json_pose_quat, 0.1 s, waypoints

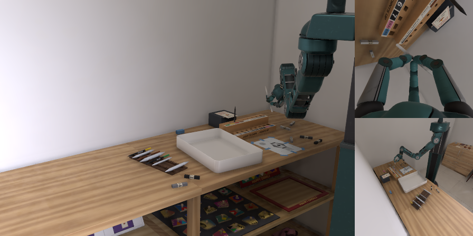R 442 -499 192, 68 -43 -59, 65 -2 76, 4, tips 0 -15 152, 7 4 152, -6 4 152. Base. Camera -366 1491 747, 55 -78 -30, -81 -58 0
{"arm": {"position": [0.442, -0.499, 0.192], "rotation": [0.426, 0.699, 0.556, 0.148], "gripper": 0.004, "thumb": [0.000, -0.015, 0.152], "index": [0.007, 0.004, 0.152], "middle": [-0.006, 0.004, 0.152]}, "base": [0.000, 0.000, 0.000]}

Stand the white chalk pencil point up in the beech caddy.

{"arm": {"position": [0.501, -0.483, 0.182], "rotation": [0.425, 0.697, 0.534, 0.222], "gripper": 0.003, "thumb": [0.000, -0.016, 0.153], "index": [-0.006, -0.004, 0.144], "middle": [0.006, -0.003, 0.144]}}
